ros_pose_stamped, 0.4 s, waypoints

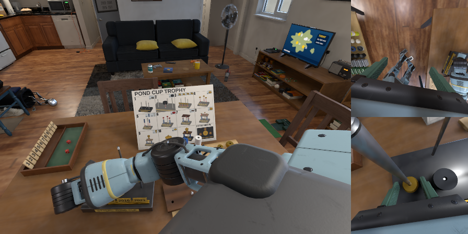R 595 -123 798, 43 -44 -79, -71 -71 0, 55. L 298 261 1200, 0 1 -100, 64 -77 -1, 110. Base. Head -46 37. Camera 123 -62 1415, 56 -57 -60, -72 -70 0
right_pose: {position: {x: 0.5947, y: -0.1230, z: 0.7981}, orientation: {x: 0.874, y: -0.361, z: 0.300, w: 0.125}}
right_gripper: {position: 0.0545}
left_pose: {position: {x: 0.2975, y: 0.2609, z: 1.1997}, orientation: {x: -0.940, y: -0.341, z: -0.002, w: 0.005}}
left_gripper: {position: 0.1100}
base: {forward: 0.0000, left: 0.0000, turn_left: 0.000}
head: {pan: -0.800, tilt: 0.641}

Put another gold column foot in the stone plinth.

right_pose: {position: {x: 0.5860, y: -0.1222, z: 0.8259}, orientation: {x: 0.881, y: -0.353, z: 0.292, w: 0.118}}
base: {forward: 0.0000, left: -0.0001, turn_left: 0.000}
